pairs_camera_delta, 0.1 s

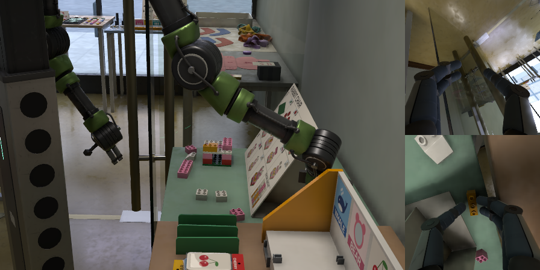R 286 217 1211, -2 93 37, -26 35 -90, 21, tips 0 -21 146, 12 15 145, -12 20 147. L -338 69 1720, 7 49 87, -66 -63 41, 41, tips 0 29 145, 12 -28 147, -12 -28 147. Base. Camera 1436, 2 -93 -37

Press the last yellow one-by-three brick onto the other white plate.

R: position x=+0 y=+4 z=-1 rotation rx=+0.7 ry=-0.1 rz=-0.1 grip=-8 thumb thumb_x=+0 thumb_y=+5 thumb_z=+0 index index_x=+0 index_y=-2 index_z=+2 middle middle_x=+0 middle_y=-4 middle_z=+0 | L: position x=+0 y=+0 z=+0 rotation rx=+0.1 ry=+0.0 rz=+0.1 grip=+1 thumb thumb_x=+0 thumb_y=+0 thumb_z=+0 index index_x=+0 index_y=-1 index_z=+0 middle middle_x=+0 middle_y=-1 middle_z=+0
